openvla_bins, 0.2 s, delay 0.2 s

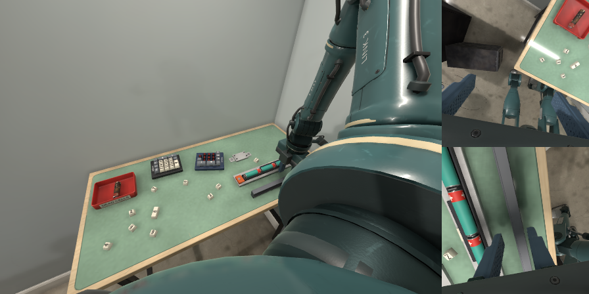R 233 94 587, 0 75 66, 43 60 -67, 34. L -401 85 194, 0 75 66, 77 -42 48, 110. Base. Head -39 41. Camera 1307, 0 -75 -66

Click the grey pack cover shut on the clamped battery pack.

129 132 131 128 128 128 79 128 128 128 128 128 128 255 128 128 128 128 128
